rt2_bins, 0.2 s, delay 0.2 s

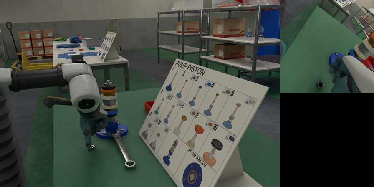R 388 -384 834, 1 4 -100, 36 93 4, 41, tips 15 5 123, 16 79 112, 6 44 74, -10 40 66, -22 39 60. Base. Camera 241 -1144 1209, 38 88 -29, 91 -40 -4

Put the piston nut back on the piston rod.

0 128 128 125 128 128 127 199 129 131 129 128 128 128 128 128 128 128 128 128 128 128 128 128 128 128
